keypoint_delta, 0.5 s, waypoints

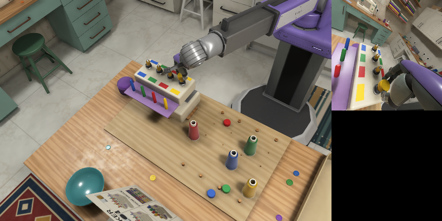R -26 782 722, 0 100 0, -27 0 96, 21, tips 9 29 121, 24 66 123, 6 66 122, -8 28 65, -17 31 57. Base. Camera 1037, -9 81 58, 99 11 0

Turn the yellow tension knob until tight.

R499500500502500496500500505t500499500i500500500m500500500r500501499l501500501 B500500500
